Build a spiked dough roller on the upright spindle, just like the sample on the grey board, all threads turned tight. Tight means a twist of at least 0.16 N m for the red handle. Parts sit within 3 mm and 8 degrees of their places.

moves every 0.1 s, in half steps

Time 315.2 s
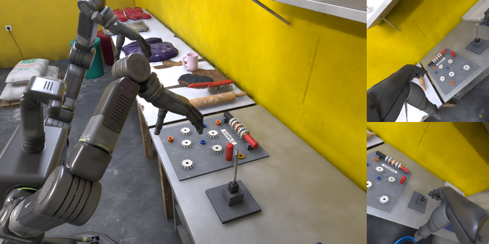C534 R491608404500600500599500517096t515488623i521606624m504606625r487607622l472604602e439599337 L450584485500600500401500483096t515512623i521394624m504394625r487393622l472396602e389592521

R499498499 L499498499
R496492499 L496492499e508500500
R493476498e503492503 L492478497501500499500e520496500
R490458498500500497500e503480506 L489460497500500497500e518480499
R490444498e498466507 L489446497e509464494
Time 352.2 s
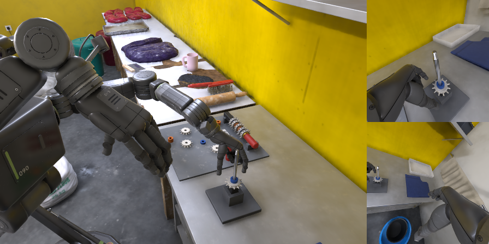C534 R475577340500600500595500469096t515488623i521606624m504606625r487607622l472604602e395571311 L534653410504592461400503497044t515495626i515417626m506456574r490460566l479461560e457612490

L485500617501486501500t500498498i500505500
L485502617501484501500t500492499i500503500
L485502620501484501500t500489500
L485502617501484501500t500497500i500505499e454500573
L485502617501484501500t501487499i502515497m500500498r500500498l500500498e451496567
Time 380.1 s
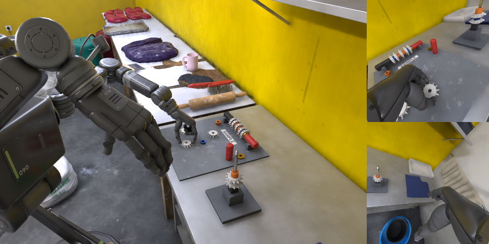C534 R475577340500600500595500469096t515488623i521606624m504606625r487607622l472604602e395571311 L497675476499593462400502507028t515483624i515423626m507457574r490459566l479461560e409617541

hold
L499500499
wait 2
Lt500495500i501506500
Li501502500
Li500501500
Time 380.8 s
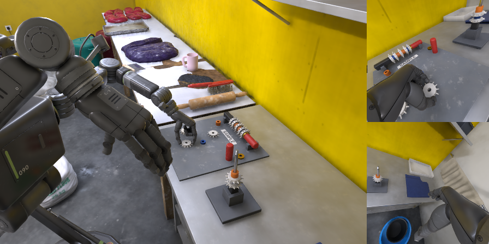C534 R475577340500600500595500469096t515488623i521606624m504606625r487607622l472604602e395571311 L497676476499593462400502507025t516481624i515425626m507457574r490459566l479461560e409617541

Lt500495500
hold
Lt499495500
Lt499495500
hold
Lt499494500
Lt499494499i500507499
Lt500486496i502516497m500500498r500500498l500500498
Lt501477493i503522494m500500497r500500497l501500497
L499492499t501476493i503523494m500500497
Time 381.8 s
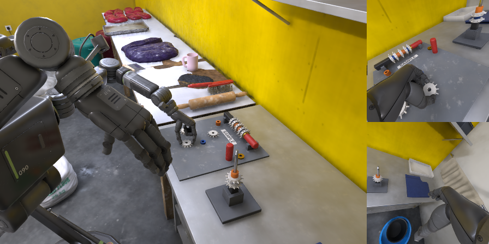C534 R475577340500600500595500469096t515488623i521606624m504606625r487607622l472604602e396571311 L497676476499593462400502507021t516478625i515427626m507457572r490459564l479461558e409617541

L499476499m500500497r500500497l501499497
L504454490t501479495i502520495m500500497r500500497
L510432476t500486497i501513497m500500497l500500498
L523420455t500489498i501511498m500500497r500500497l500500498
L535418435500498500500m500500497l500500498
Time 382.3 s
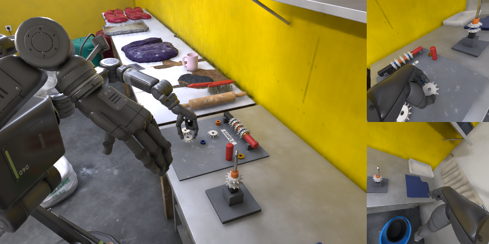C534 R475576340500600500595500469096t515488623i521606624m504606625r487607622l472604602e395571311 L499665472499593462400502507021t516478625i515427626m507457567r491460560l479460554e412616539

L544422421500496500500m500500497r499499497l500499498
L545422417m500500497l500499498e580480456
L545424417501496499500
L544422419501494499500m500499499r500499499l500499499
L542422417
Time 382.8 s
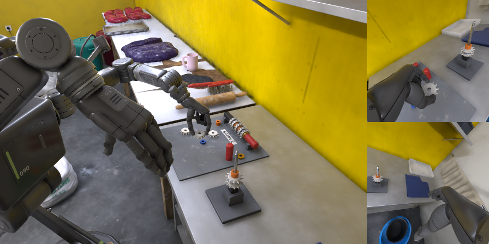C534 R475577340500600500595500469096t515488623i521606624m504606625r487607622l472604602e396571311 L511646452501593463400502503021t516478625i515427626m507456563r490458557l478459551e431612528

L542424417500496500500
L544424416500496500500
L544424419499496499500
L544424419499496499500
L545424417501494499500
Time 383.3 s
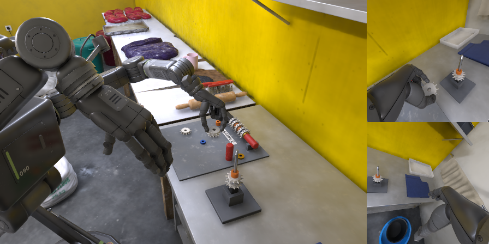C534 R475577340500600500595500469096t515488623i521606624m504606625r487607622l472604602e396571311 L523628432501592462400502500021t516478625i515427626m507456563r490458556l478458551e447604509

L545434414501494499500
L545442412e538460396
L542456420t500487497i501512497m500499499r500499499e531466403
L535468435t500485497i501514497
L520482458t501483496i502517496
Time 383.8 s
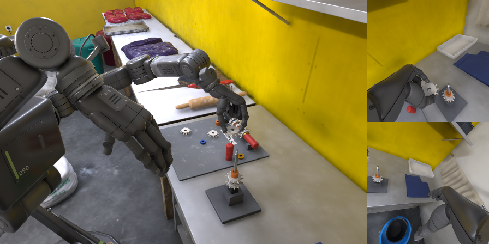C534 R475577340500600500595500469096t515488623i521606624m504606625r487607622l472604602e395570311 L534615413502593463400502498022t516477625i515427626m507455563r490457556l478458551e456595486

L509492480499498499500t501480495i503519496
L501494496t500488497i501512498
L500496500i501511498
Lt500489498
hold
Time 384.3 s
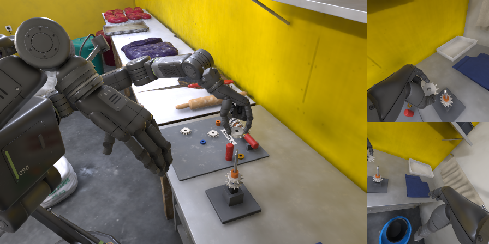C534 R475577340500600500595500469096t515488623i521606624m504606625r487607622l472604602e395571311 L535614410503593462400502497022t516477625i515427626m507455562r490457556l478458551e457595482

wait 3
L496498501
hold
L496498501
hold
hold
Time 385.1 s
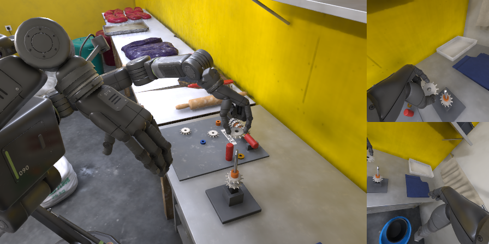C534 R475577340500600500595500469096t515488623i521606624m504606625r487607622l472604602e395571311 L535614410503593462400502497022t516477625i515427626m507455562r490457556l478458551e457595483

hold
L496498484
L493498467499500499500
L491498450497500497500
L491500445494500497500
L492508455
